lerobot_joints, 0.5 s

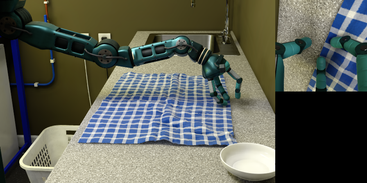R joints 42 65 38 -25 -39 -154, 600 -542 936, 24 -40 -89, -46 76 -46, 40, tips 0 -28 152, 24 14 152, -24 14 152. Torso joints 563. Camera -425 -1362 1432, 57 75 -34, 79 -62 -3
{"j1.pos": 42.5, "j2.pos": 64.9, "j3.pos": 37.9, "j4.pos": -24.8, "j5.pos": -38.7, "j6.pos": -153.9, "grip.pos": 27, "thumb_x.pos": 0.0, "thumb_y.pos": -28.3, "thumb_z.pos": 152.3, "index_x.pos": 24.3, "index_y.pos": 14.0, "index_z.pos": 152.2, "middle_x.pos": -24.4, "middle_y.pos": 14.1, "middle_z.pos": 152.1, "t1.pos": 563.2}

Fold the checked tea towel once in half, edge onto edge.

{"j1.pos": 42.5, "j2.pos": 65.0, "j3.pos": 35.9, "j4.pos": -25.8, "j5.pos": -37.1, "j6.pos": -152.6, "grip.pos": 23, "thumb_x.pos": 0.0, "thumb_y.pos": -24.8, "thumb_z.pos": 152.3, "index_x.pos": 21.1, "index_y.pos": 12.4, "index_z.pos": 152.6, "middle_x.pos": -21.7, "middle_y.pos": 12.2, "middle_z.pos": 152.4, "t1.pos": 563.1}
